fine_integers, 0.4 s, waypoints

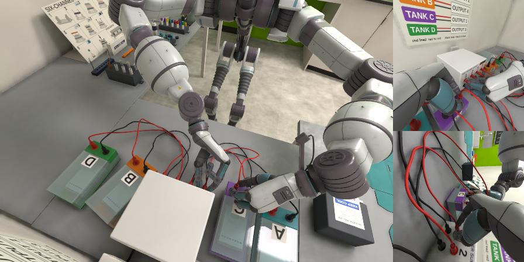R 945 76 71, 82 -1 -58, 1 100 0, 4, tips 21 41 153, 24 74 154, 9 56 78. L 927 172 100, -28 -51 -82, -88 47 1, 4, tips 21 -40 153, 24 -75 155, 8 -54 93. Base. Camera 1173 101 632, -60 -17 -78, -33 94 4
94455,7643,7099,70,21839,-48,352,2117,4091,15264,2419,7367,15425,868,5598,7834,92748,17212,9976,13270,-22124,4143,417,2105,-4018,15313,2359,-7547,15542,845,-5403,9323,0,0,0

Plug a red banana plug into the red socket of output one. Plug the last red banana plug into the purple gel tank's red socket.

94462,7653,7088,68,21841,-46,0,2114,4395,15359,2409,7134,15529,868,5398,9334,92757,17217,9952,13271,-22122,4143,49,2135,-4788,15133,2513,-6437,15286,844,-5403,9224,20,0,1
